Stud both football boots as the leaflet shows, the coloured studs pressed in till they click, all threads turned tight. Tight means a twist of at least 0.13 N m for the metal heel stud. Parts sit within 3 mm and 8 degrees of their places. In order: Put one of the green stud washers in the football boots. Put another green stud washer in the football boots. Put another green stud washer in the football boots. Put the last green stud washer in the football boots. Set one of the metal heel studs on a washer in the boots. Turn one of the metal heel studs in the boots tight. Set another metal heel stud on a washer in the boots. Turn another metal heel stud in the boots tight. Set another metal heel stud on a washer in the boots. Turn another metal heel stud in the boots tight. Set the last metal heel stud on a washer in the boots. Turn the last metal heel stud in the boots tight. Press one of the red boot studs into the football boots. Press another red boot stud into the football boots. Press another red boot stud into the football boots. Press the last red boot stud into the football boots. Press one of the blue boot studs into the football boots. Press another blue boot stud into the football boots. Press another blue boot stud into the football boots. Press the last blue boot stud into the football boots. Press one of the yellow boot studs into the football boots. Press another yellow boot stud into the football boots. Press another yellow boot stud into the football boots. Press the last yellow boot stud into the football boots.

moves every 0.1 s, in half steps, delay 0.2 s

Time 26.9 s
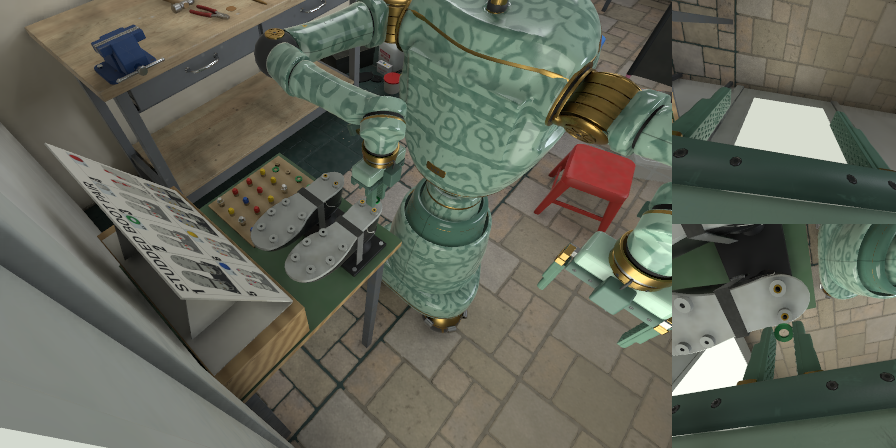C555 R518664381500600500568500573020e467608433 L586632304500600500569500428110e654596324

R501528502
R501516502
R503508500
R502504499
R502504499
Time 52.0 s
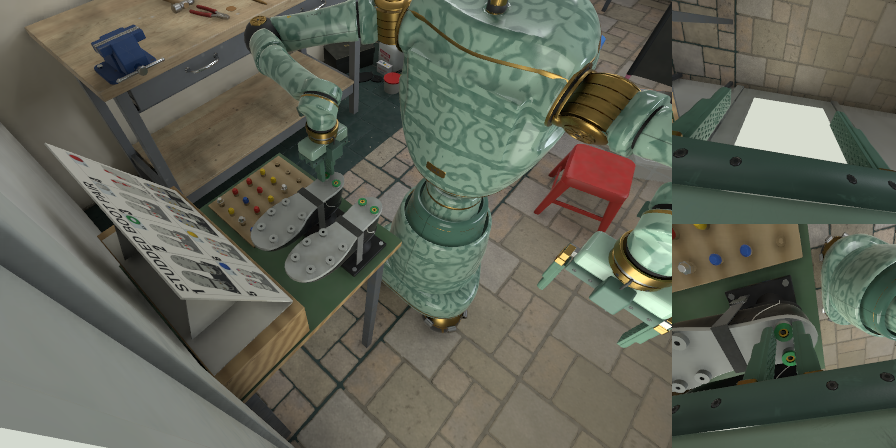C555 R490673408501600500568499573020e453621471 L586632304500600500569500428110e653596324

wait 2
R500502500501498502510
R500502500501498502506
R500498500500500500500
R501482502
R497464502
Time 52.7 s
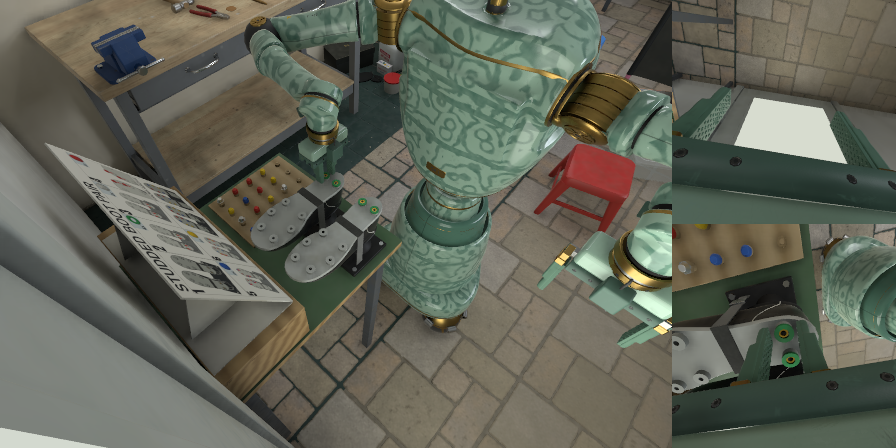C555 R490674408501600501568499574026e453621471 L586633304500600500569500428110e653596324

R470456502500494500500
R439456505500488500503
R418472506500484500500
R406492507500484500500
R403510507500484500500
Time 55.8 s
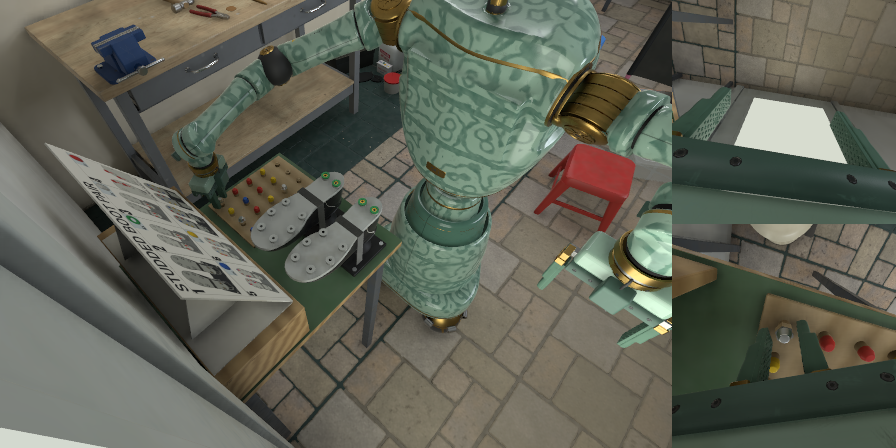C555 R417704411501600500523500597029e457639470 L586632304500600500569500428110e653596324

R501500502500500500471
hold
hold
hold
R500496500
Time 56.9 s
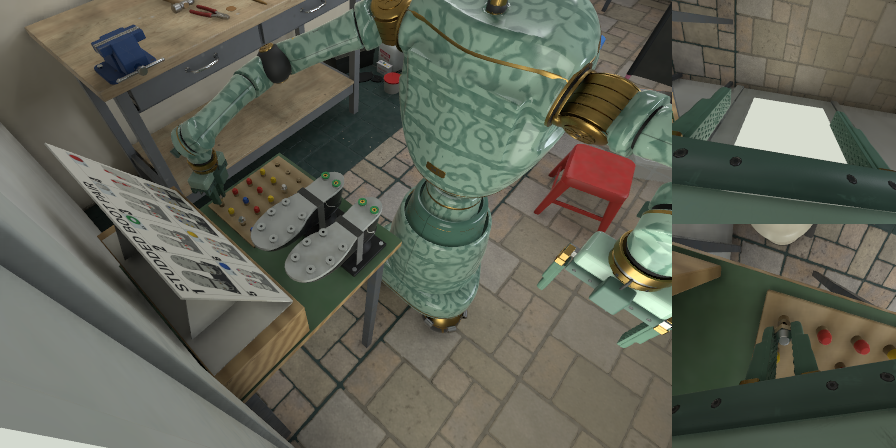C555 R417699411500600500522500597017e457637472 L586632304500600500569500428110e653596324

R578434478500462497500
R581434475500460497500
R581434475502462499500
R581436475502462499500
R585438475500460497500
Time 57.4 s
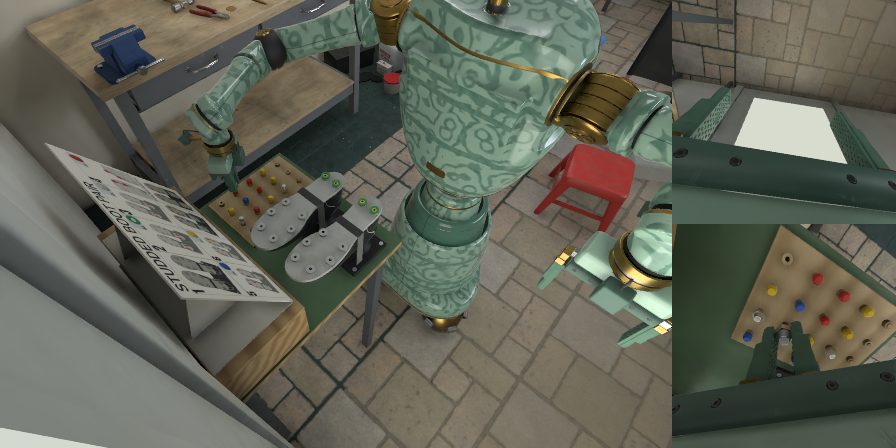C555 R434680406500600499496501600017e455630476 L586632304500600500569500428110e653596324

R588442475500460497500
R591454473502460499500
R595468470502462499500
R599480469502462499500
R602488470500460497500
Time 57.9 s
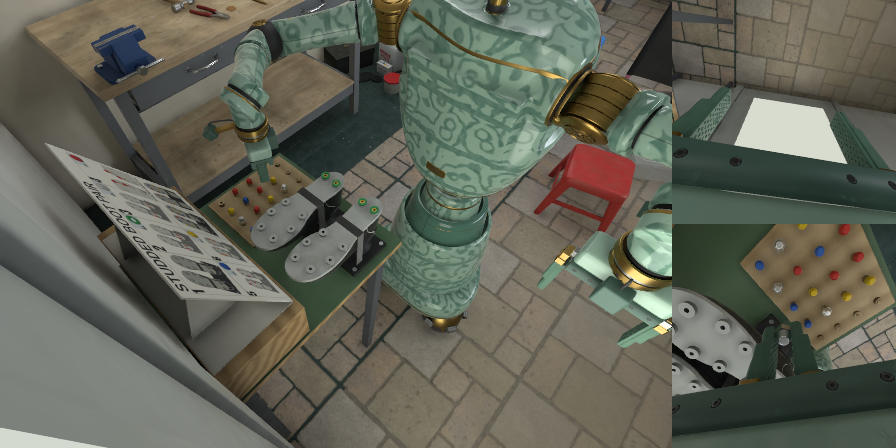C555 R457665400500600500461500592017e453623471 L586632304500600500569500428110e653596324

R604492469499460498500
R604494469499462498500
R602494470500462500500
R602494470500462500500
R602494470499462498500
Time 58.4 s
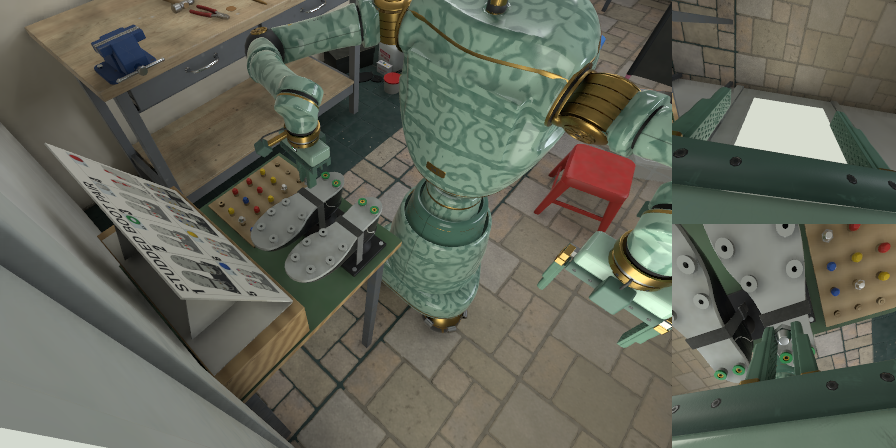C555 R484662392500600500431500572017e456621457 L586632304500600500569500428110e653596324

R598496471500462497500e534508428
R588502475500462500500
R576506479500462500500
R555506484499462498500
R533504491499458498500
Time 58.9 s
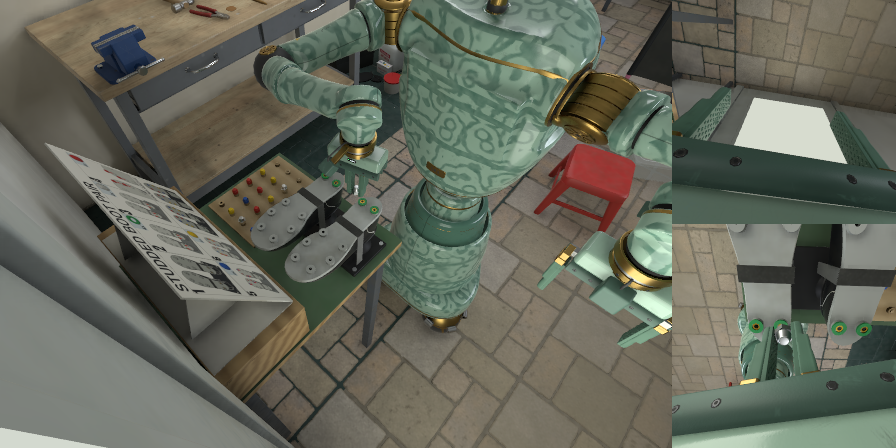C555 R510661384500600501410500543017e464621438 L586632304500600500569500428110e653596324

R515502497499434498500
R504500499500406500500
R500500500500394500500e508524497
R500500500500392500500e503508500
R498500501500394500500e498498501
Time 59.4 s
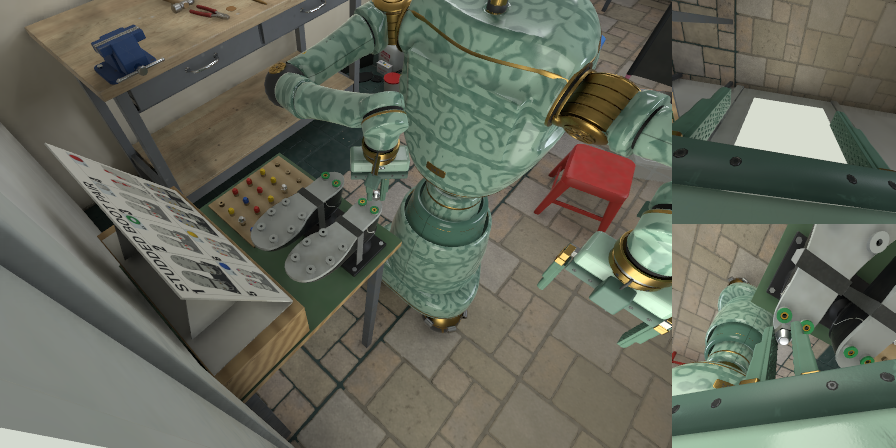C555 R519662382501600500401501488017e469627431 L586632304500600500569500428110e653596324

R498500501500400500500e498498501
R501500502500438500500
R501498502
hold
R500498500500500500500
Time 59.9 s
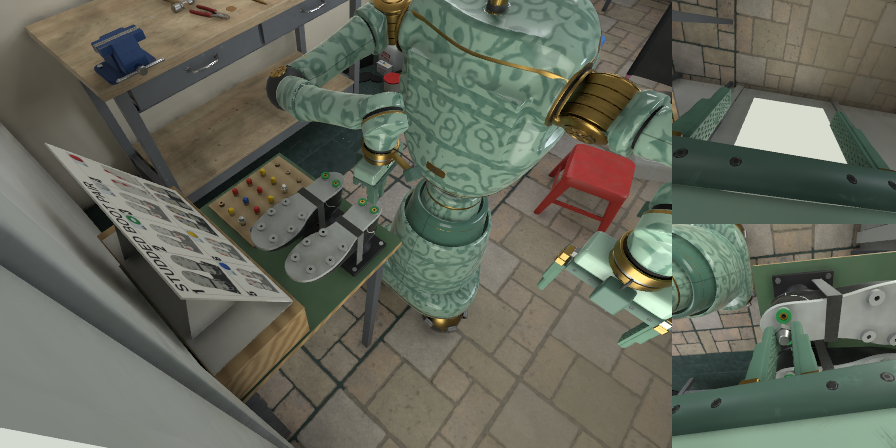C555 R519662382501600501445501416017e470628431 L586632304500600500569500428110e654596324

hold
R500502500
R501518502
R501536502
R501536502
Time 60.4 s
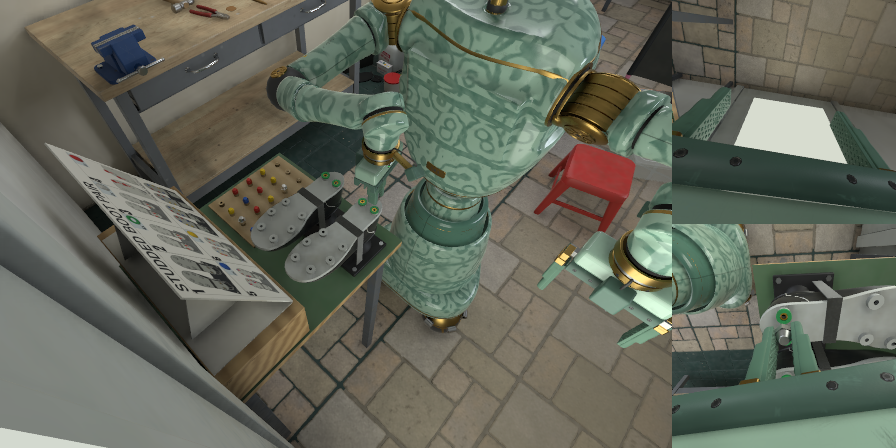C555 R519662382501600501447501415017e470628431 L586633304500600500569500428110e654596324

R500528500
R500520500
R500514500
R501510502
R501510502500506500500
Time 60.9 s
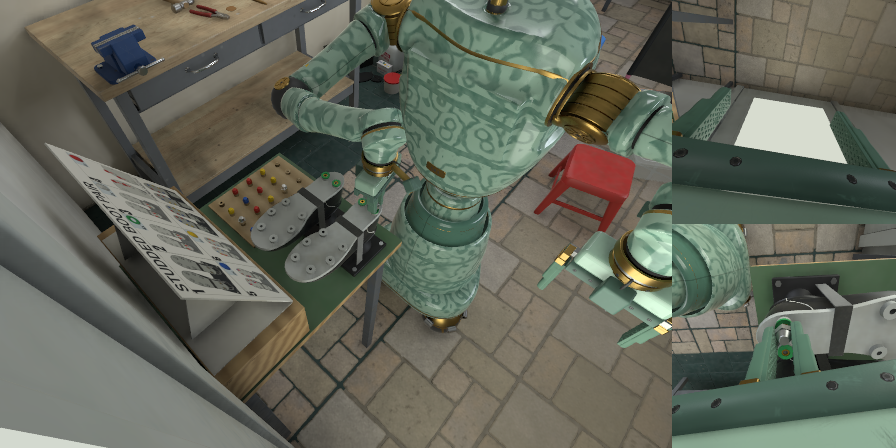C555 R519670382501600501447501415017e471635433 L586632304500600500569500428110e653596324

R500506500498546501500
R500504500500588500500
R501504502500608500500e488468501
R501504502500612500500
R501504502500614500500
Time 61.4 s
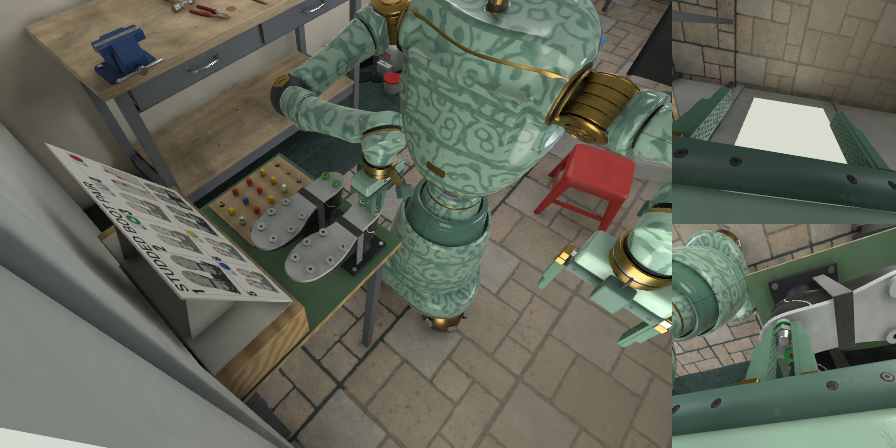C555 R519672382501600500422501437017e470633433 L586632304500600500569500428110e653596324

R501504502500614500500
R501504502500614500500e493466500
R501504502500612500500
R501504502500612500500
R501504502500614500500
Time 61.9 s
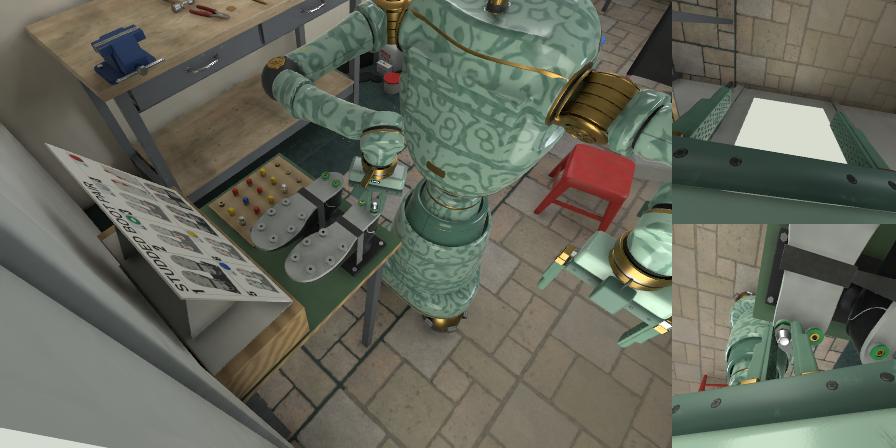C555 R519672382500600500406500535017e467623433 L586632304500600500569500428110e654596324

R501504502500612500500
R501504502500612500500
R501504502499612498500e500470500
R503504500499612498500
R503504500502614499500
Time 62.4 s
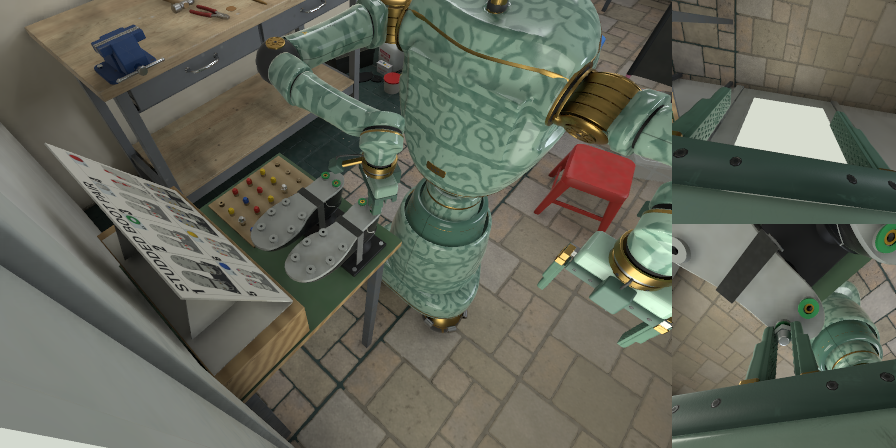C555 R518672382500600500483500598017e467611433 L586632304500600500569500428110e654596324

R503504500502614499500
R503504500499612498500
R503504500499612498500
R503504500500614500500
R503504500500614500500
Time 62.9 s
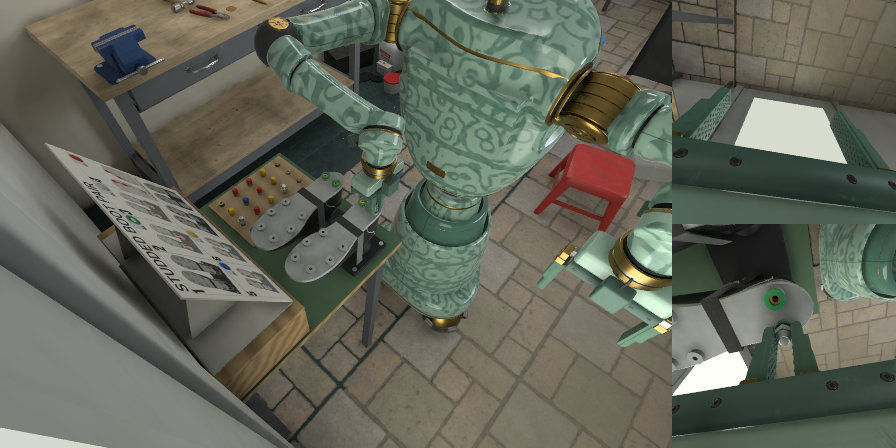C555 R518672382500600500576500565017e468601432 L586632304500600500569500428110e653596324

R502504499499612498500
R502504499499612498500
R502504499500614500500
R502502499500604500500
R502498499499568498500
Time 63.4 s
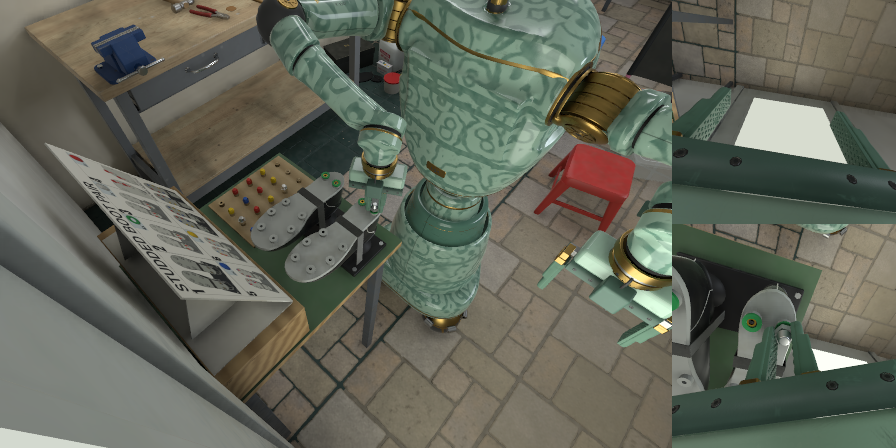C555 R518672382500600500594500467017e472590431 L586632304500600500569500428110e654596324

R502492499
hold
hold
hold
hold
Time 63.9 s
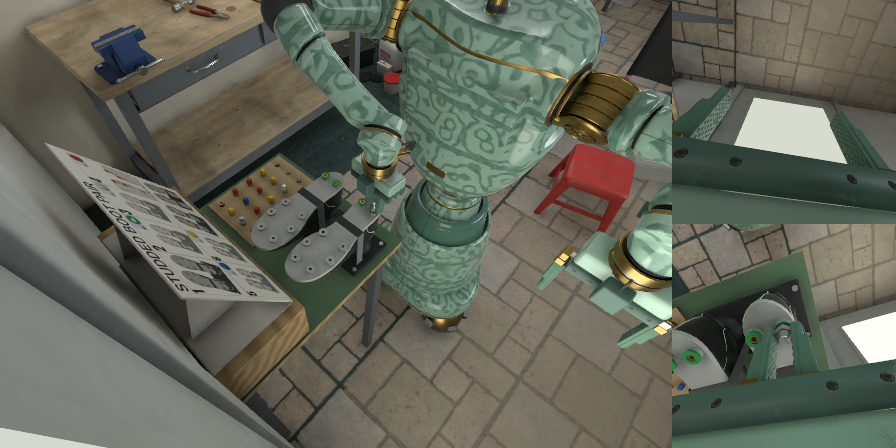C555 R518672382500600501567500426017e475584430 L586632304500600500569500428110e654596324

R502492499500502500510
R502492499500502500509
hold
hold
R498500501500476500500
R500498503500432500500e481536504
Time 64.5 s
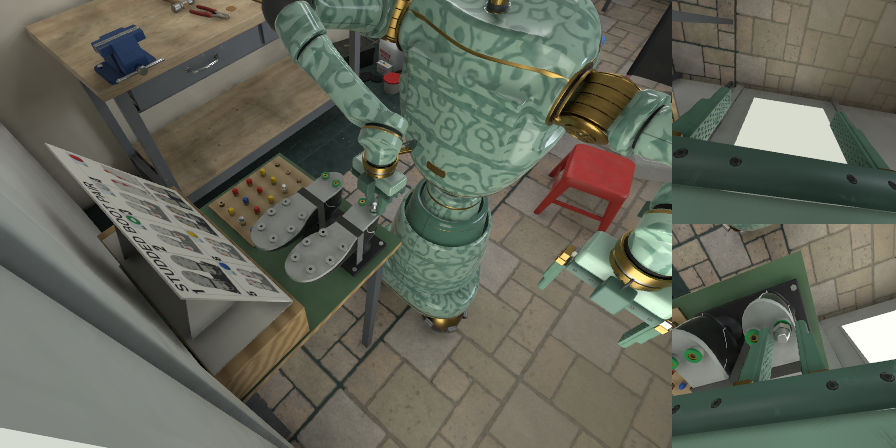C555 R519671382500600500566500425026e475583430 L586632304500600500569500428110e654596325

R500498503500402500500
R498500501500394500500
R500498500500392500500
R503498500500394500500
R501498502500392500500
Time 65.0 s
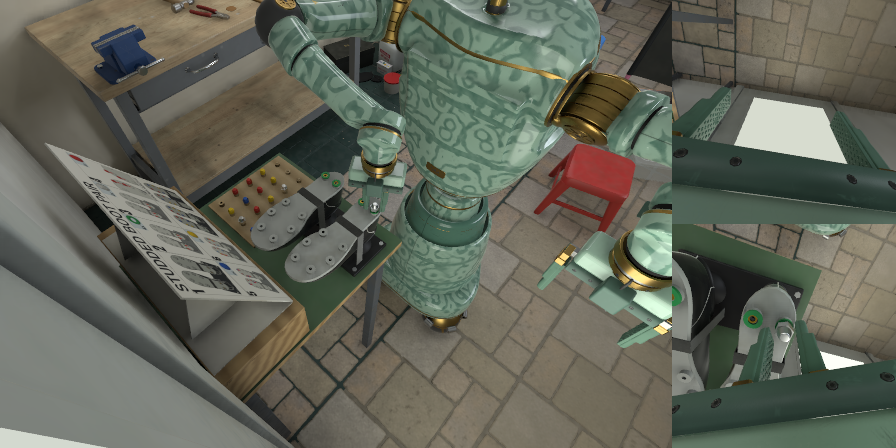C555 R518671382501600500599500488026e471592432 L586632304500600500569500428110e654596324

R500498500500392500500
R500498500498392501500
R501500502498392501500
R501500502501394502500
R501500502501394502500
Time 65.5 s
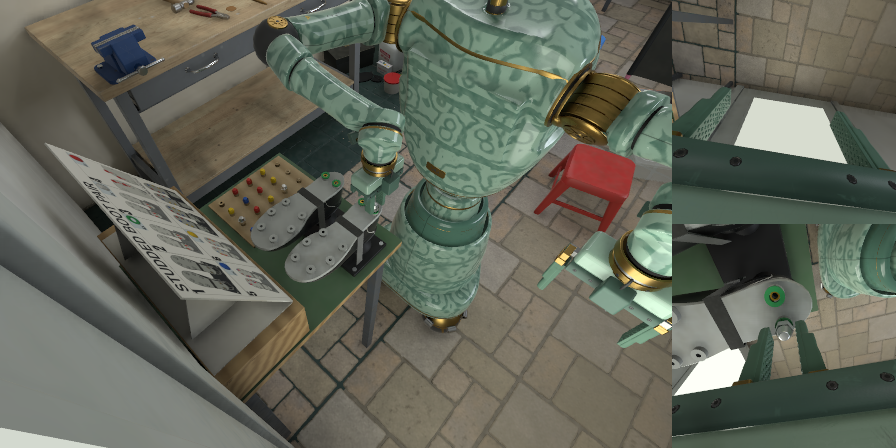C555 R519670382501600500562499578026e468602432 L586632304500600500569500428110e653596324

R501502502500392500500e497546502
R500502500500392500500
R500502500498392501500
R501502502498392501500
R501500502500392500500e501544502
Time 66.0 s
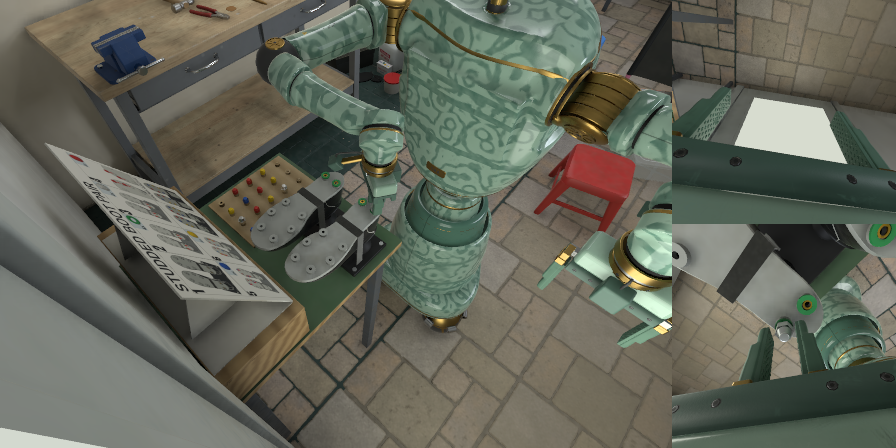C555 R519670382501600501468499595026e467613433 L586632304500600500569500428110e654596324

R501500502500394500500
R500502500500392500500
R500502500500392500500
R501502502500392500500e510542500
R501502502498394501500
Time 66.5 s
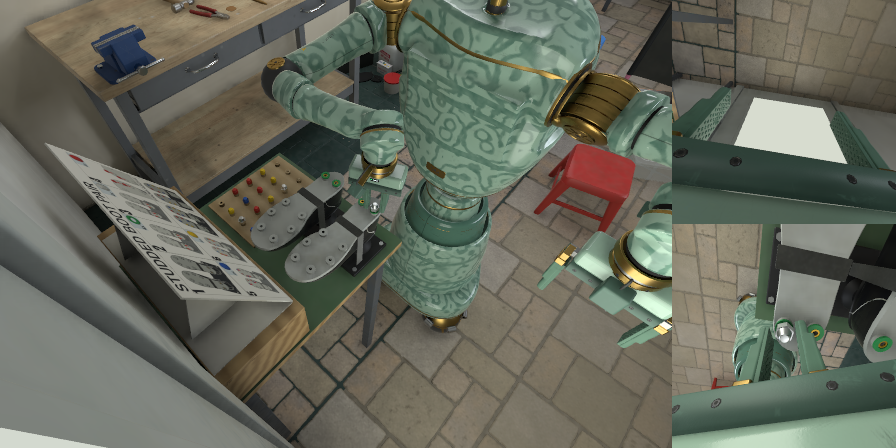C555 R519671382501600501403501523026e467624433 L586632304500600500569500428110e653596324

R501502502498392501500
R500500500500392500500e514542499
R500500500500392500500
R501502502500392500500
R501502502500416500500
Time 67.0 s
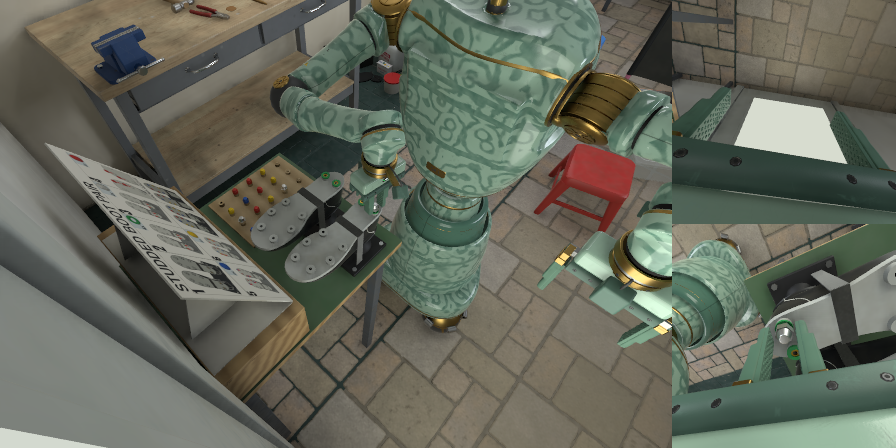C555 R519671382501600500428501430026e470635433 L586633304500600500569500428110e653596324

R501500502500460500500
hold
hold
R500500500500502500474
hold
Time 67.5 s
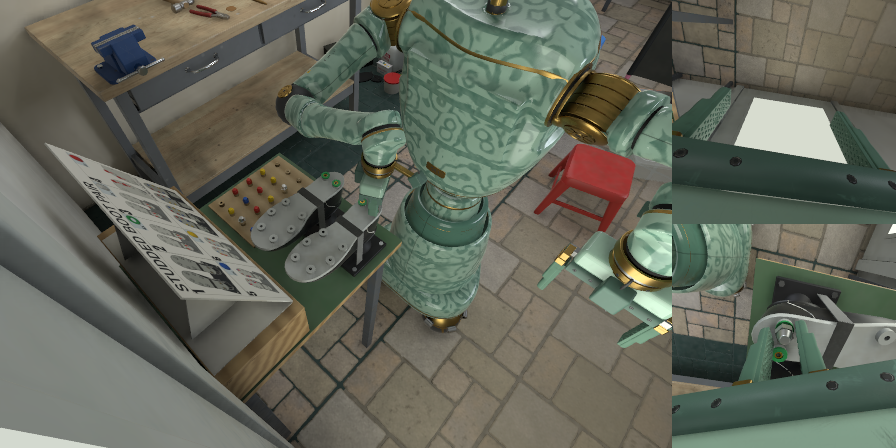C555 R519671382501600500470501405026e473640433 L586632304500600500569500428110e653596324

hold
hold
R501500502500524500500e500496500
R501500502500568500500
R501500502500598500500
R501500502501606502500e484464499
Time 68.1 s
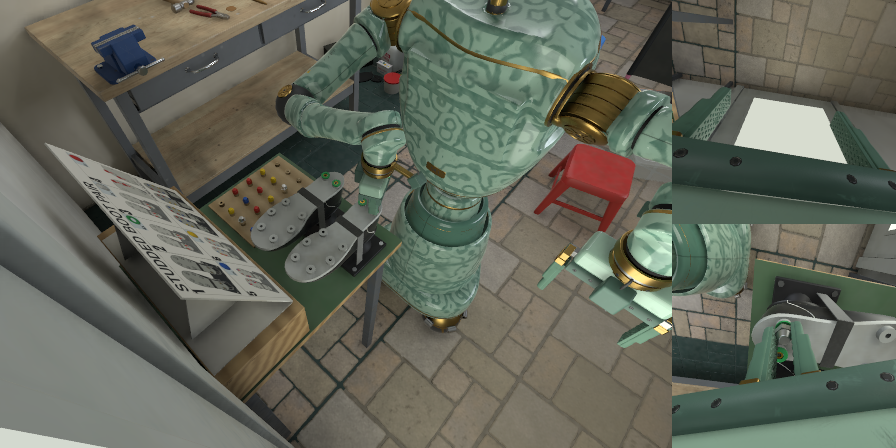C555 R519671382501600500463501407017e473640433 L586632304500600500569500428110e653596324

R501500502501608502500
R501500502500608500500
R501500502500606500500
R501500502500606500500e493464498
R501500502500608500500
